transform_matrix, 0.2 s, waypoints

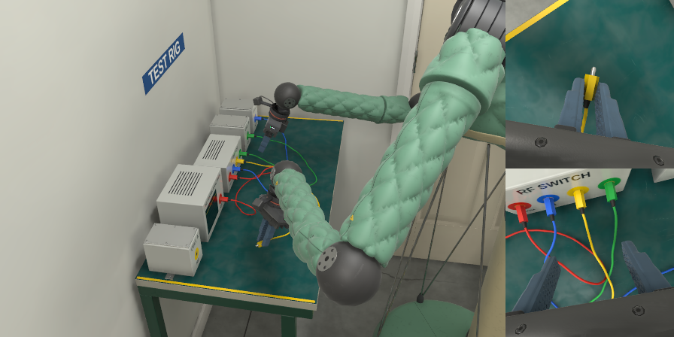R 730 -43 916, 40 10 -91, 25 -97 0, 70. L 537 359 867, 21 34 -92, 85 -53 0, 14. Base. Camera 23 1317 1878, 40 -72 -57, -89 -45 -5
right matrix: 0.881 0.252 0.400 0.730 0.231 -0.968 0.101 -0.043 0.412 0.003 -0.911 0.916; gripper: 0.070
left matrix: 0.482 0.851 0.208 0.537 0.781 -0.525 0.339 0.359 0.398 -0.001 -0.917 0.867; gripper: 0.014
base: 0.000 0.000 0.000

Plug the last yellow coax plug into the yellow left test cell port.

right matrix: 0.883 0.252 0.396 0.711 0.231 -0.968 0.100 -0.051 0.408 0.003 -0.913 0.927
left matrix: 0.597 0.760 0.258 0.560 0.697 -0.650 0.302 0.376 0.397 0.000 -0.918 0.867; gripper: 0.000
